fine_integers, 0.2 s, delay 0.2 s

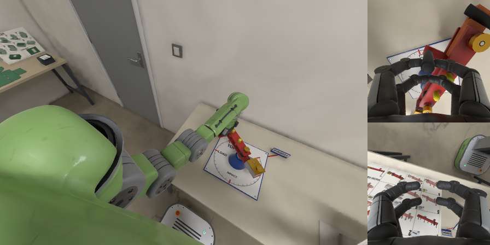R 215 -649 242, 0 0 -100, -30 95 0, 28, tips 18 -22 130, 18 22 130, -18 22 130, -18 -22 130. L 610 54 171, -1 0 -100, 95 -32 -1, 17, tips 18 14 131, 18 -18 130, -18 -6 130, -18 6 130. Base. Camera 96 36 854, 52 31 -79, 51 -86 0
21484,-64889,24203,-4736,31051,31,2823,1844,-2232,13027,1842,2191,13036,-1842,2156,13030,-1842,-2211,13041,61037,5392,17066,-25482,-18252,133,1672,1806,1447,13055,1842,-1825,13039,-1842,-579,12995,-1842,566,13000,0,0,0

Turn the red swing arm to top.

21522,-64900,24180,-4738,31055,38,2839,1844,-2227,13028,1842,2252,13050,-1842,2165,13078,-1842,-2237,13078,63981,4061,17071,-27244,-15680,-62,202,1829,-84,12037,1842,640,11555,-1842,1615,11335,-1842,-1622,11343,0,7,1
